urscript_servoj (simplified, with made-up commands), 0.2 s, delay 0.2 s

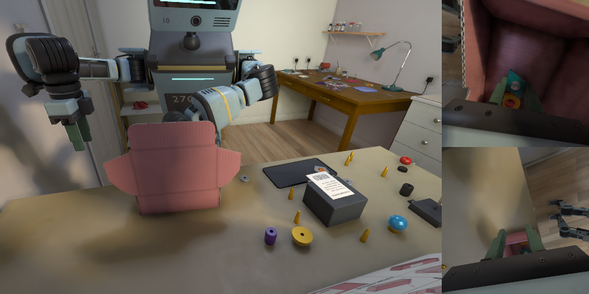R joints 134 46 -87 89 -82 101 -50, 562 -285 210, 0 1 -100, -100 -6 0, 40. L joints 127 0 -110 71 -77 72 -17, 545 -46 31, 0 -2 -100, 100 8 0, 35. Torso joints 331. Base. Camera 1083 19 476, -86 10 -49, 10 99 2
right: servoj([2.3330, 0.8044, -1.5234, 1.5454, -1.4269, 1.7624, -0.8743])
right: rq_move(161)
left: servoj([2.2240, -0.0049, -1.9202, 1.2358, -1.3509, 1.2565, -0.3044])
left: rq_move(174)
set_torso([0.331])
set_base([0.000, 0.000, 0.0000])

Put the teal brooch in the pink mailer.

left: servoj([2.1967, -0.0115, -1.9338, 1.2229, -1.3683, 1.2361, -0.3068])
left: rq_move(197)
